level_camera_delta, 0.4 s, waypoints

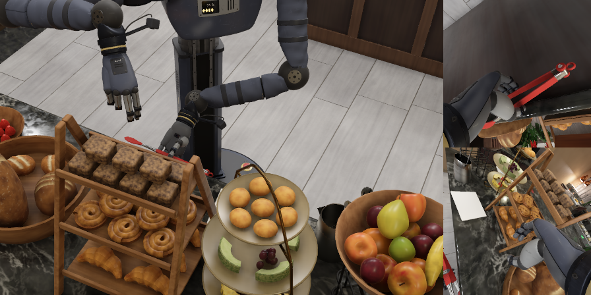R -208 938 1063, 0 100 0, 30 0 -96, 42, tips 15 18 125, 23 75 125, 6 75 125, -10 40 66, -21 39 59. L -142 1262 1196, -29 -21 -93, 32 -94 12, 32, tips 15 -23 124, 21 -69 125, 4 -72 125, -13 -76 121, -27 -69 109. Camera 1249, 1 71 70, 100 -1 0

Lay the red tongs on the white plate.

R500500500t500500500m500500500r500500499l499500500 L510504503500500501473t502481496i499511498m500508499r501504500l500504500
